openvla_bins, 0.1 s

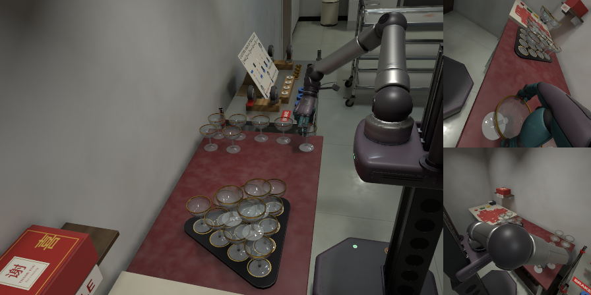R 371 -85 1593, 9 83 55, -53 51 -68, 75, tips 15 2 125, 24 92 125, 6 92 125, -10 40 60, -21 40 54. Base. Camera 960, -9 -83 -56

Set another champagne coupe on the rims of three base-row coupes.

117 129 116 128 132 131 161 128 128 128 128 128 128 128 128 128 128 129 127 128 129 126 128 128 128
